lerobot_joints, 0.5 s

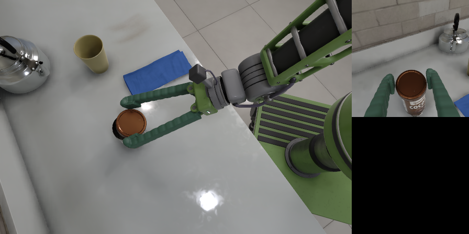R joints 85 52 114 158 48 6, 229 -737 156, 36 -80 -48, -91 -41 0, 81. Torso joints 160. Camera 353 -592 664, -31 -8 -95, -27 96 1
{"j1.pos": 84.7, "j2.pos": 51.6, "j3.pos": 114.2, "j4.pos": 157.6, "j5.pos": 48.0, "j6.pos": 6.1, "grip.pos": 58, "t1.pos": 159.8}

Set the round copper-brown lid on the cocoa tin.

{"j1.pos": 83.9, "j2.pos": 53.1, "j3.pos": 110.8, "j4.pos": 157.8, "j5.pos": 45.8, "j6.pos": 6.8, "grip.pos": 45, "t1.pos": 159.9}
